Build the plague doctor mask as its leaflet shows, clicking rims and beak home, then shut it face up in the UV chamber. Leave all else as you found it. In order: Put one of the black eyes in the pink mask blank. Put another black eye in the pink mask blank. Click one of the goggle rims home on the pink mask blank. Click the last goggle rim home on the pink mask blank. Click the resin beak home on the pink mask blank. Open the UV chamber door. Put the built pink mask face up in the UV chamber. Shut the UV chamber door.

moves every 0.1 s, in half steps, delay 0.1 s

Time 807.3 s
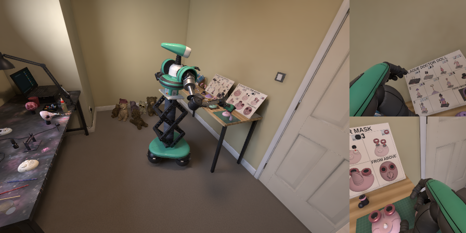C530 R655668592533570563591492460029t515516607i516578608m506543574r490540566l479539560e545631523 L582619752567574507434563458096t515512623i521394624m504394625r487393622l472396602e456633735

R473496473514538497500
R473504473513538496500
R474512475512538496500
R475520477513536498500e441552565
R477524480513534498500e447542564
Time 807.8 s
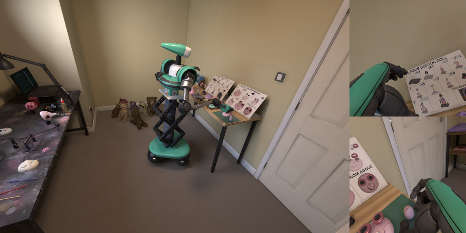C530 R649668584557561554570497429030t515516607i516578608m506543574r490540566l479539560e527647538 L582619752567574507434563458096t515512623i521394624m504394625r487393622l472396602e456633735

R481522485510528497500e458532555
R486516489505520497500e471522544
R492508493504510498500
hold
hold
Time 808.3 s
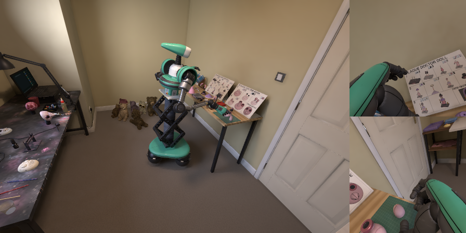C530 R646671581566557548559500419030t515516607i516578608m506543574r490540566l479539560e520652547 L582619752567574507434563458096t515512623i521394624m504394625r487393622l472396602e456633735

hold
Rt501500501i500501502
Rt502496508i500507510m499501511
Rt502487515i502517516m498511532
R500500500t497477515i504525513m499540547
Rt498477508i506519506m501559538
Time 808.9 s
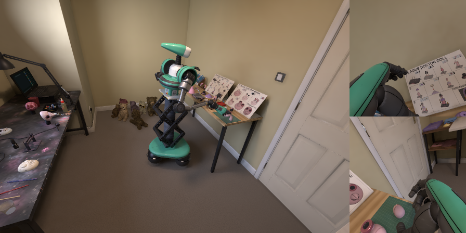C530 R646671581566557548559500419056t517504622i517596623m505553607r490540566l479539560e520652547 L582619752567574507434563458096t515512623i521394624m504394625r487393622l472396602e456633735

Rt499486501i506509501m502545519
Rt500494499i504502500m502526502
Rt500497499m500511499
Rm500508500
hold
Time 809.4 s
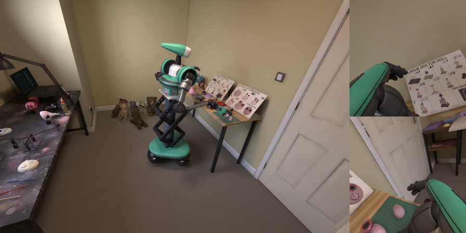C530 R646671581566557548559500419096t515488623i523605624m506605625r490540566l479539560e520652547 L582619752567574507434563458096t515512623i521394624m504394625r487393622l472396602e456633735

hold
hold
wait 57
R513504503t500511502i500491501m500494500
R527510504t500517502i500485501m500488500
R542516508t500517501i500485501m500488500
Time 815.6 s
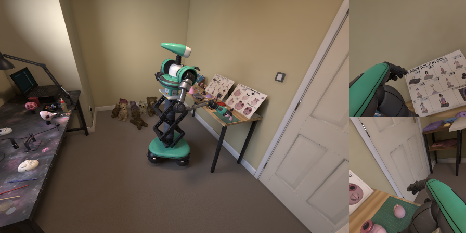C530 R649672582566557549559500419088t515496624i523597625m506601625r490540566l479539560e523653548 L582619752567574507434563458096t515512623i521394624m504394625r487393622l472396602e456633735

R552520510t500512500i500488500m500488500
R557524512t500511500i500489500m500488500
R557528512i500496500m500488500e555514515
R544532507i500495500m500495500e542510512
R527534504m500495500
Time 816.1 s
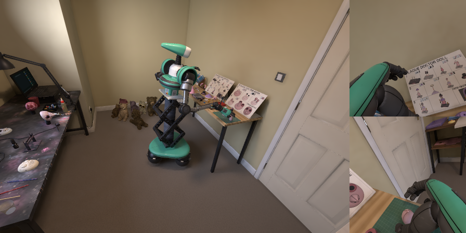C530 R663679584566557548559500419055t515513625i523582625m506584625r490540566l479539560e536657552 L582620752567574507434563458096t515512623i521394624m504394625r487393622l472396602e456633735

R513534503t500502500m500499500r500500499l500500499
R505528502t500512498i500494499m500494499r500500497l500500498
R502526499t500501500i500499500m500499500r500500499l500500499
R502524499t500497500i500501500m500499500r500500501
R502522499
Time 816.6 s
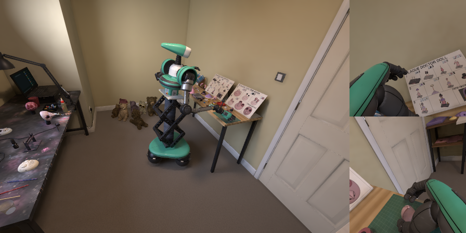C530 R665686584566557548559500419048t515517624i523579625m506580625r490540565l478539559e537659555 L582619752567574507434563458096t515512623i521394624m504394625r487393622l472396602e456633735

R502520499r500500501l501500501
R502514499t500499500
hold
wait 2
Rt500505500i500495500m500495500
hold
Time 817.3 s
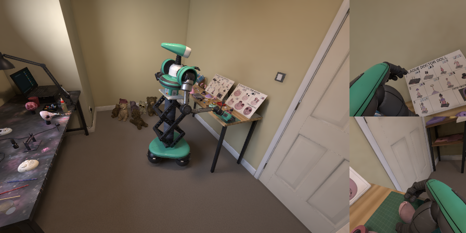C530 R665689584566557548559500419052t515513624i523580625m506580625r490540566l479539560e537659556 L582619752567574507434563458096t515512623i521394624m504394625r487393622l472396602e456633735

Rt500505500i500495500m500495500
Rt500504500i500495500m500495500
Rt500504500i500495500m500495500
Rt500504500i500495500m500495500
Rt500504500i500495500m500495500
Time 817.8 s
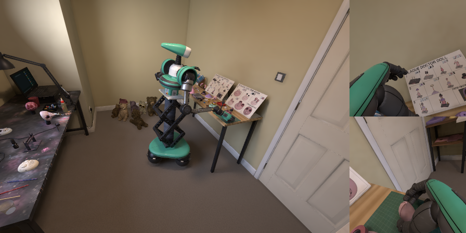C530 R665689584566557548559500419036t515520625i523572625m506572625r490540566l479539560e537659556 L582619752567574507434563458096t515512623i521394624m504394625r487393622l472396602e456633735

Rt500504500i500495500m500495500
Rt500505500i500495500m500495500
Rt499500500i500495500m500501500
Ri500495500
Ri500495500
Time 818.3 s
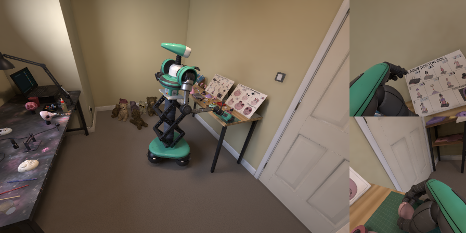C530 R665689584566557548559500419030t515522625i523565625m506569626r490540566l479539560e537659556 L582619752567574507434563458096t515512623i521394624m504394625r487393622l472396602e456633735

Rt500508498i500499499m500495499r500500499
Rt501513497i499497498m500493498r500500497l500500498
R500490500t501510498i499499499m500495499l500500497
R500472500t501510498i499497499r500500497e505492484
R496454511500498500500t501510498i500496499m500495498r500500497l501500497
